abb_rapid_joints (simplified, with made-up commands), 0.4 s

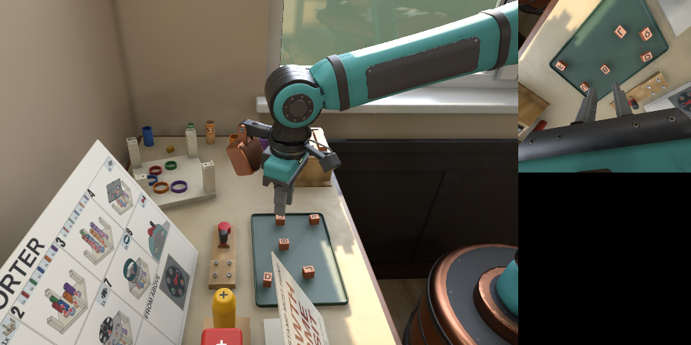R joints -3 12 94 -1 74 32, 774 29 117, 0 -1 -100, 48 88 -1, 27. Camera 871 588 572, -7 -82 -56, -100 6 3
MoveAbsJ [-2.6,12.3,93.6,-0.7,74.0,31.7], v10, fine, tool0;
g_MoveTo 26.8;

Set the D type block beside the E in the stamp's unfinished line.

MoveAbsJ [-9.4,17.3,89.5,-0.2,73.0,21.3], v300, fine, tool0;
